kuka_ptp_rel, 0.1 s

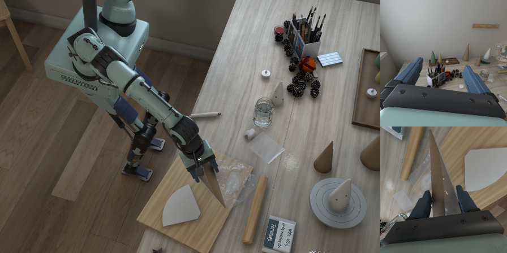R joints 36 35 16 62 -17 54 -154, 474 -474 119, 29 3 -96, -73 -64 -24, 58. L joints 20 -25 -9 136 109 44 28, 341 302 386, 97 -21 -8, -22 -96 -16, 94. Torso joints 280. Camera 676 -1213 1435, -19 55 -81, 95 30 -2

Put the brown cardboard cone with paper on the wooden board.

R: PTP_REL {A1 0.14, A2 1.29, A3 -0.35, A4 -0.95, A5 -0.08, A6 0.62, A7 0.15}
R: GRIP(55.4)
